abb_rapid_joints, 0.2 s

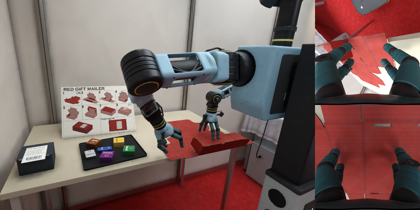R joints 82 20 -116 96 -102 62 81, 404 -45 812, 0 0 -100, -100 1 0, 108, tips 18 -62 133, 19 62 133, -19 64 132, -19 -61 133. L joints 78 98 -120 125 -74 41 70, 280 271 854, 4 -56 -83, 45 75 -48, 61, tips 18 38 131, 19 -38 132, -19 -38 131, -19 38 131. Torso joints 741. Base. Camera -375 666 1273, 87 -40 -28, -41 -91 4
T_ROB_R: MoveAbsJ [81.8,20.0,-116.0,96.2,-102.1,62.3,81.5], vmax, fine, tool0;
T_ROB_R: g_MoveTo 108.2;
T_ROB_R: Set_thumb [17.7,-62.4,132.6];
T_ROB_R: Set_index [18.6,62.0,132.8];
T_ROB_R: Set_middle [-18.6,63.6,132.0];
T_ROB_R: Set_ring [-18.6,-61.5,133.1];
T_ROB_L: MoveAbsJ [78.4,98.3,-120.0,125.4,-74.4,41.1,70.3], vmax, fine, tool0;
T_ROB_L: g_MoveTo 60.6;
T_ROB_L: Set_thumb [18.3,38.4,131.2];
T_ROB_L: Set_index [18.6,-38.3,131.5];
T_ROB_L: Set_middle [-18.6,-37.6,131.1];
T_ROB_L: Set_ring [-18.6,38.0,131.1];
Set_torso [740.6];
Set_base [0.0,0.0,0.0];

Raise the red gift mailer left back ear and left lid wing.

T_ROB_R: MoveAbsJ [83.4,22.4,-117.3,106.6,-105.8,63.5,89.8], vmax, fine, tool0;
T_ROB_R: g_MoveTo 111.7;
T_ROB_R: Set_thumb [18.7,-65.6,131.5];
T_ROB_R: Set_index [18.6,65.3,131.7];
T_ROB_R: Set_middle [-18.6,65.0,130.9];
T_ROB_R: Set_ring [-18.6,-65.6,131.6];
T_ROB_L: MoveAbsJ [74.1,94.0,-127.8,104.5,-35.4,48.2,48.5], vmax, fine, tool0;
T_ROB_L: g_MoveTo 60.3;
T_ROB_L: Set_thumb [18.3,38.3,131.2];
T_ROB_L: Set_index [18.6,-38.7,131.5];
T_ROB_L: Set_middle [-18.6,-37.8,131.1];
Set_base [0.0,0.1,0.0];
